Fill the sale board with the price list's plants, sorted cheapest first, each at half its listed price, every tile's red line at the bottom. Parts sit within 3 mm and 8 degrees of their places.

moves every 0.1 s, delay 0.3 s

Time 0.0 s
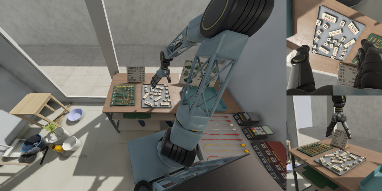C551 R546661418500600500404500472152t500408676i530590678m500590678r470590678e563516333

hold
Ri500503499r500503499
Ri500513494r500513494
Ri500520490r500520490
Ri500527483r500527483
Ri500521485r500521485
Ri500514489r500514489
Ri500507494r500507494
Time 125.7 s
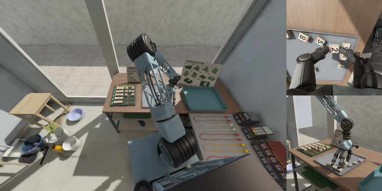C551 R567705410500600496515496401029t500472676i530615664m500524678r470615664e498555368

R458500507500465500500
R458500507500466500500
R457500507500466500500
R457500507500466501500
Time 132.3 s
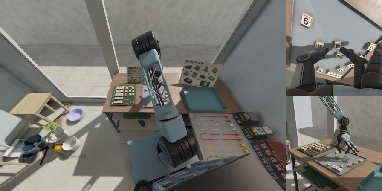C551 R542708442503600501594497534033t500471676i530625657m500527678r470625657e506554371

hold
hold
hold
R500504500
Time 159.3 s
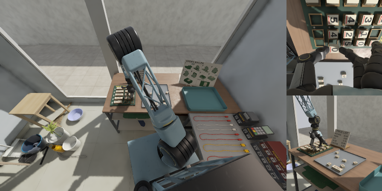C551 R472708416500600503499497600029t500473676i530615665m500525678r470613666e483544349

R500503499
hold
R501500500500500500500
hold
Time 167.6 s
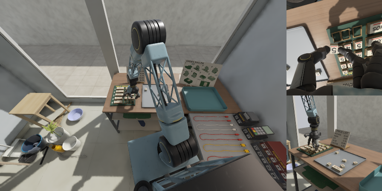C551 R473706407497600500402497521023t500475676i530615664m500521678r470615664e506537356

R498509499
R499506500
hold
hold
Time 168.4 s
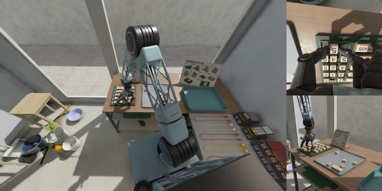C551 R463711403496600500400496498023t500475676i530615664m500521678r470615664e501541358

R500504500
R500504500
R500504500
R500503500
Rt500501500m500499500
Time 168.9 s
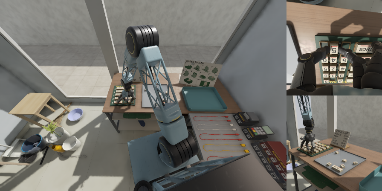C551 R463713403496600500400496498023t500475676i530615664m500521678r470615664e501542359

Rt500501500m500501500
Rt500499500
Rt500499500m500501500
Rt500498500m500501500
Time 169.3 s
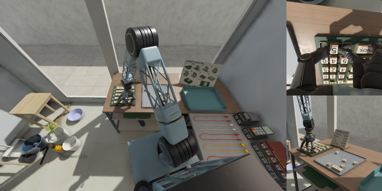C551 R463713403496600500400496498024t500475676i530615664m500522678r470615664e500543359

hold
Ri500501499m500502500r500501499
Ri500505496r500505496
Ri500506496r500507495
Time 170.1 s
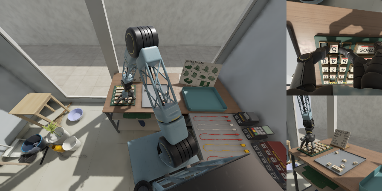C551 R463713403496600500400496498028t500473676i530620661m500525678r470622660e500543359

R501490500t500497500m500504500
R503486500500499500500t500495500m500505500
R512486503500496500500
R525488509500493500500e520491500
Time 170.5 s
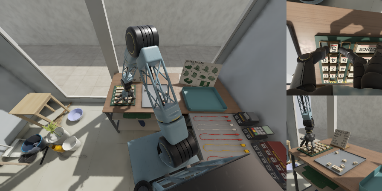C551 R463711403496600500400496498030t500472676i530625657m500526678r470624657e501541358

R540492514499489500500m500501500
R552497517499486500500
R559500519500484500500
R562500520500483500500
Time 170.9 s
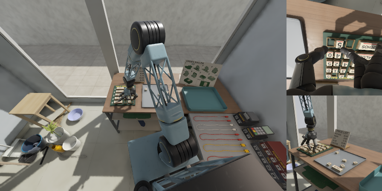C551 R473706406496600500401496487038t500468676i530625657m500530678r470625657e510537358

R562500520500483500500
R562500520500483500500
R562500520500483500500
R562500520500483499500
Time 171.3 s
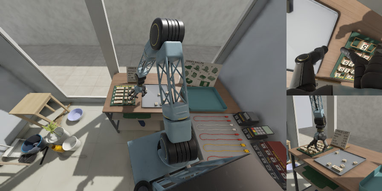C551 R500706414496600498407496463038t500468676i530625657m500530678r470625657e532538363

R562500520500483499500
R561500520500483500500
R562500520500484500500e544509500
R562500520500484500500
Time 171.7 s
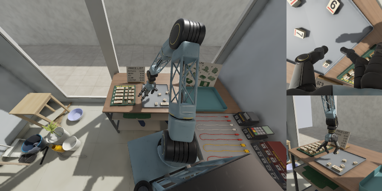C551 R527706423497600497421496439038t500468676i530625657m500530678r470625657e554541366

R560500520501483500500
R561500519501483500500
R555502517500485499500
R544505514500488499500
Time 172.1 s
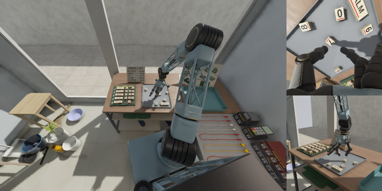C551 R554706432497600497439496421038t500468676i530625657m500530678r470625657e575546365

R529507510501492500500
R515508504501496500500
R505507501
R500506500500500499500
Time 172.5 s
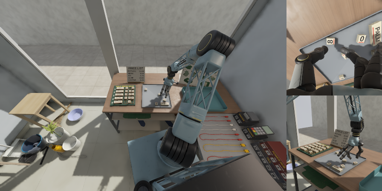C551 R574708438498600496455496411038t500468676i530625657m500530678r470625657e589552364

R499504500
hold
R500500500
hold
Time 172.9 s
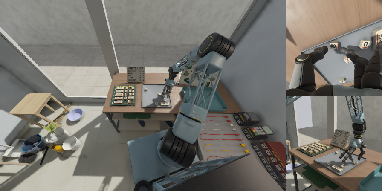C551 R575710438498600497456496410038t500468676i530625657m500530678r470625657e589554366

hold
R500504500500501500500
R500508500500502500500
R500510500
R499510500t500502500m500498500
R498506497i500499501m500496499r500499501
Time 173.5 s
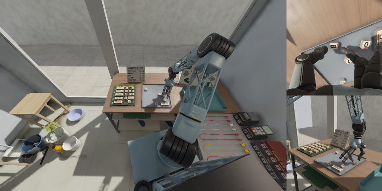C551 R575712439498600497455496411038t500468676i530625657m500530678r470625657e589555367

R497502493i500496503r500495504
R496500491i500500499m500499500r500500499
R496500492i500502498r500501499
R497501496
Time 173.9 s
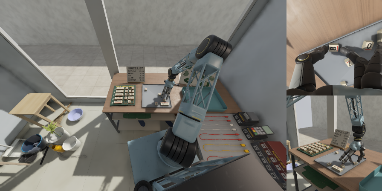C551 R574715438498600497454496411035t500469676i530624658m500527678r470624657e589556367

R499502498
R500503500
R500504500
R500503500
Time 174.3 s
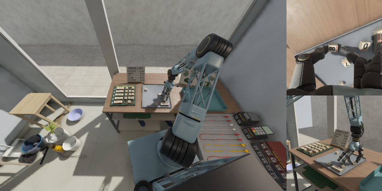C551 R573715435498600497455496411034t500470676i530625656m500527678r470624657e588555367

hold
Rt500501500m500498500
Rt500505500m500495500
hold
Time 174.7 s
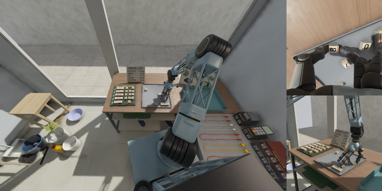C551 R573717435498600497455496411034t500470676i530625656m500527678r470624657e588556368

Rt500501500i500499501m500499500
Rt500501500i500496504m500497499r500497503
Rt500502499i500493506m500495498r500494505
Rm500495499r500494505
Ri500497503m500496499
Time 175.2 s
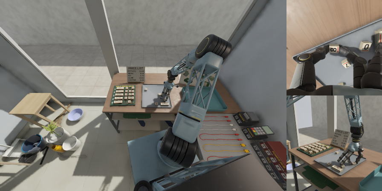C551 R573717435498600497455496411030t500472676i530624657m500525678r470624658e588556368

Ri500496503r500496503
R500499500
R500494500i500498501r500497502
R500488500i500498501
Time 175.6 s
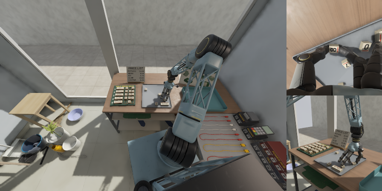C551 R573717435498600497455496411029t500472676i530618663m500524678r470618663e588556368

R498481500
R494478501
R482480503500498500500
R468485506500496500500
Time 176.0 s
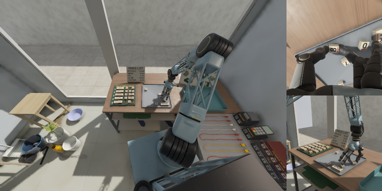C551 R573712435498600497454496411029t500472676i530614665m500524678r470615665e588553365

R453493508500494500500
R444498510500493500500
R439500511500492500500
R438500511500492500500
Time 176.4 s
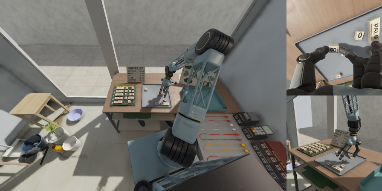C551 R563706437498600497458497409029t500472676i530614665m500524678r470615665e584550365

R438500510500492500500
R438500510500492500500
R438500510500492500500
R438500511500492501500
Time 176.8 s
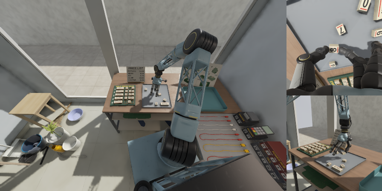C551 R533706442499600497471496404029t500472676i530614665m500524678r470615665e567552372

R439500511501492501500
R440500510501492500500
R438500510500492500500
R438499511500492500500
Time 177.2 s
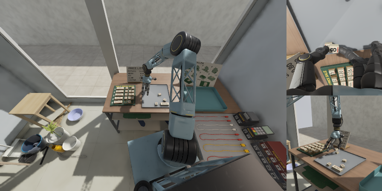C551 R506706447499600496483496402029t500472676i530614665m500524678r470615665e553557378

R440500510501492500500
R441501509501492500500
R450504508500494501500
R462507507500496501500
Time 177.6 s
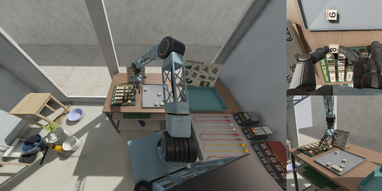C551 R479706451500600496495496400029t500472676i530614665m500524678r470615665e537565384

R479509504501497500500
R490510501
R498509501
R501506501
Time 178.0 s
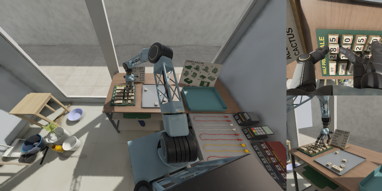C551 R462708454500600496503496400029t500472676i530614665m500524678r470615665e526574387

hold
R500500499
hold
R500500500
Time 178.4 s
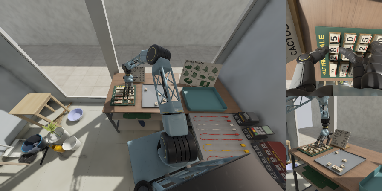C551 R461711455500600496503496400029t500472676i530614665m500524678r470615665e525575387

hold
R500501500
R501503500
R501504500
R500504500
R500503500
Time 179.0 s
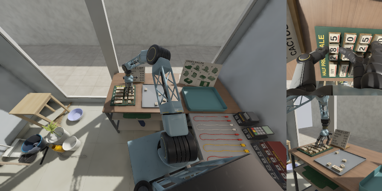C551 R461712455500600497503497400029t500472676i530614665m500524678r470615665e525576388

R500502499m500497500
Rt500501500m500499500
R500501500t500499500m500500499
Rm500501499
